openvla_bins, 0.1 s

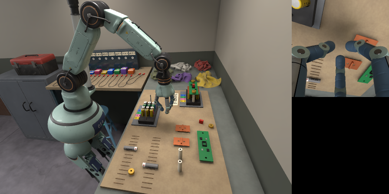R 104 64 837, 11 88 47, 91 10 -40, 22, tips 0 -19 147, 16 9 146, -16 9 147. Base. Camera 1455, -9 -86 -50

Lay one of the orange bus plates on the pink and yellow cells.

137 140 112 128 123 125 40 128 128 128 128 128 128 128 128 128 128 128 128
